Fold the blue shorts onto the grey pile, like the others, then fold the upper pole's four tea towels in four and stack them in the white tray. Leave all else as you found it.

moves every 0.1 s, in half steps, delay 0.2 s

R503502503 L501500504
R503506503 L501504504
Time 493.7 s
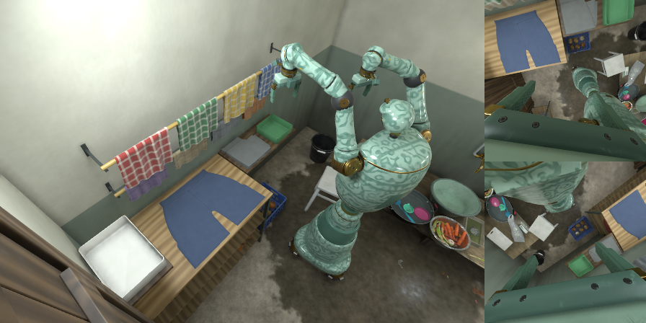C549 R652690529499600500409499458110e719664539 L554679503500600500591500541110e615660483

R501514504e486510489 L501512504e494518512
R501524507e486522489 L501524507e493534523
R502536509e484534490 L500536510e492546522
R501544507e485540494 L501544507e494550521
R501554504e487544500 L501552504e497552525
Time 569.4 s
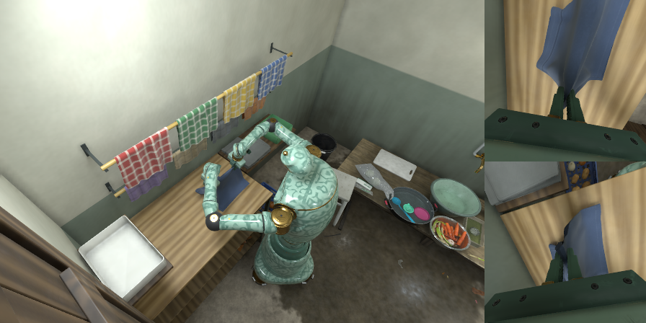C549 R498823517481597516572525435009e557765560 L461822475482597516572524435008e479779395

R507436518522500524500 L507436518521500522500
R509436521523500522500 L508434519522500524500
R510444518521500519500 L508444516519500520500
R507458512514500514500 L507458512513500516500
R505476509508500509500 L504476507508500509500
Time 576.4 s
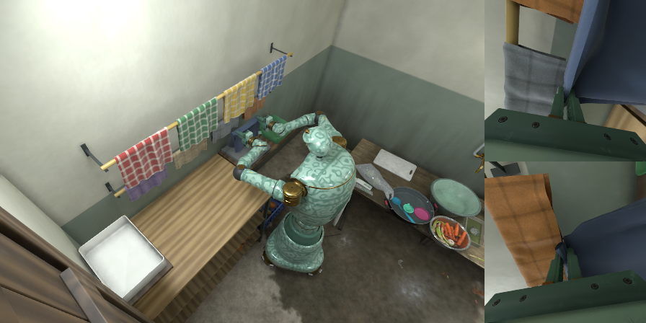C549 R536803619426507566506600496009e645786603 L500802577426507566506600495007e509787477

hold
hold
R503496500
R503496500500500503500
hold
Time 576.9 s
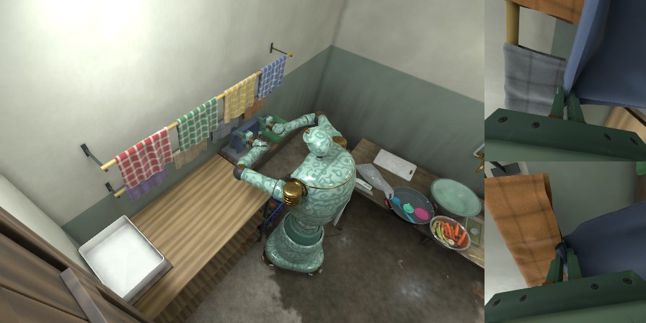C549 R536803619426507566506600496009e645786603 L500802577426507566505600495007e509787477

hold
hold
hold
hold
hold
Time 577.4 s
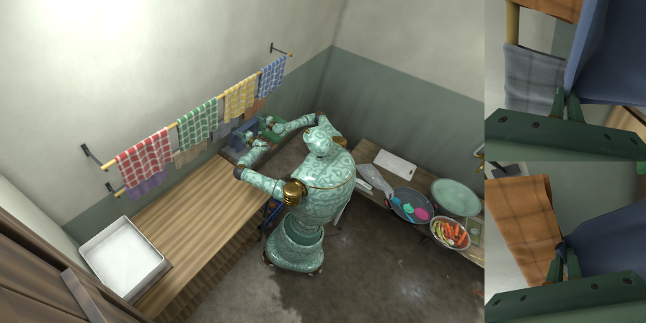C549 R536803619426507566505600495009e645786603 L500802577425507566505600495007e509787477

hold
hold
hold
hold
hold
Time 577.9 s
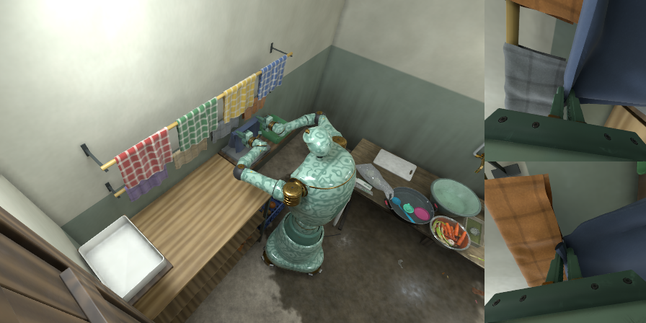C549 R536803619426507566505600495009e645786603 L500802577425507566505600495007e509787477

hold
hold
hold
hold
hold
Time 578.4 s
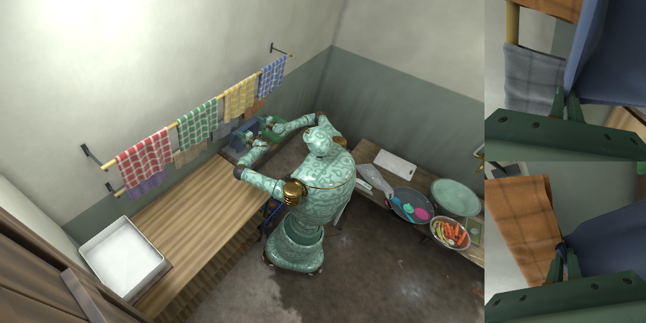C549 R536803619426507566505600495009e645786603 L500802577425507566505600495007e509787477

hold
hold
hold
hold
hold
